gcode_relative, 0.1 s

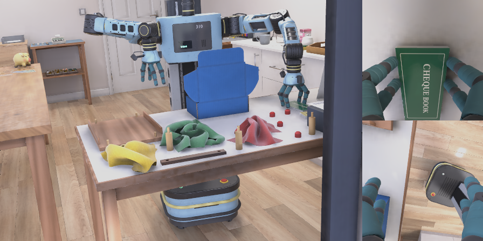R 392 -244 141, 0 0 -100, -93 -36 0, 112, tips 19 -66 131, 19 66 131, -19 66 131, -19 -66 131. L 577 333 16, 0 0 -100, -20 98 0, 64, tips 19 40 131, 19 -40 131, -19 -40 131, -19 40 131. Base. Camera 2247 -413 491, -95 14 -28, 17 98 -7

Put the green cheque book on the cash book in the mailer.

T2 G91 G1 X0.1 Y-0.1 Z14.4 A0.0 B0.0 C0.0 S48.9
